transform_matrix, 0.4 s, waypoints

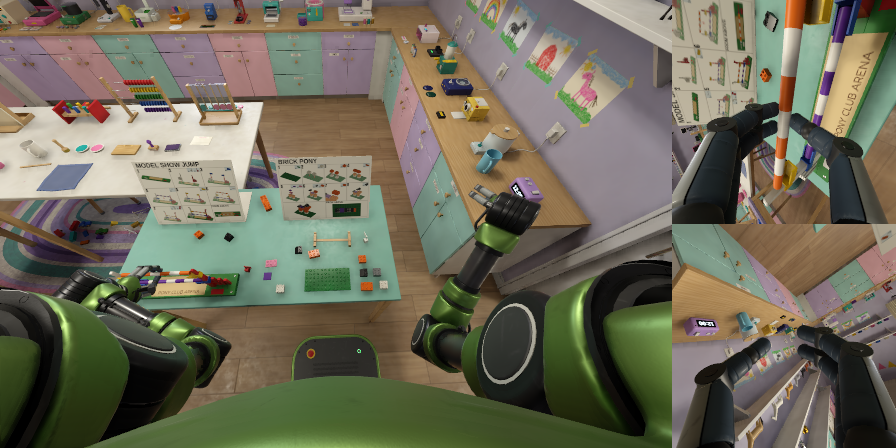R 515 -472 1156, 83 -12 -54, 37 85 38, 29, tips 0 -24 146, 12 22 147, -12 22 146. L 392 618 931, 71 1 -70, -70 1 -71, 9, tips 0 13 145, 12 -12 146, -12 -12 147. Base. Head -2 58. Camera 101 -2 1694, 53 -2 -85, -4 -100 0
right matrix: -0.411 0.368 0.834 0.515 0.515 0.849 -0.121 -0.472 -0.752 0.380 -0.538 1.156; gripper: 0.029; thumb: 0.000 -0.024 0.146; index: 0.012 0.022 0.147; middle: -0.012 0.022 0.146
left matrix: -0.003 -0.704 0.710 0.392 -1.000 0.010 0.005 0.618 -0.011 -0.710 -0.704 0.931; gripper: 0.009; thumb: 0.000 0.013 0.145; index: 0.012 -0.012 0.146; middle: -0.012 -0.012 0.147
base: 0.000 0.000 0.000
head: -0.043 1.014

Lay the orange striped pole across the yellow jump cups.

right matrix: -0.411 0.368 0.834 0.515 0.516 0.848 -0.120 -0.472 -0.752 0.381 -0.538 1.156; gripper: 0.028; thumb: 0.000 -0.024 0.145; middle: -0.012 0.023 0.146
left matrix: -0.003 -0.704 0.710 0.393 -1.000 0.010 0.005 0.618 -0.011 -0.710 -0.704 0.918; gripper: 0.000; thumb: 0.000 0.002 0.141; index: 0.012 -0.003 0.142; middle: -0.012 0.000 0.142
head: -0.046 1.014
